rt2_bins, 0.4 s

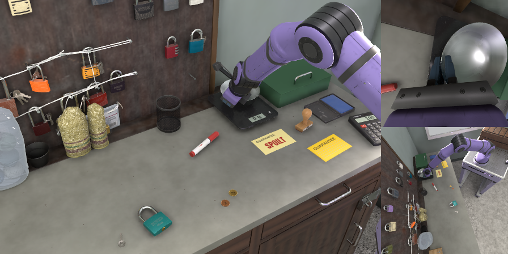R 827 -604 60, 31 -43 -85, -38 -87 30, 8. Camera 683 551 876, 18 -75 -63, -97 -24 1

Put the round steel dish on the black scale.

0 128 128 122 128 128 128 253
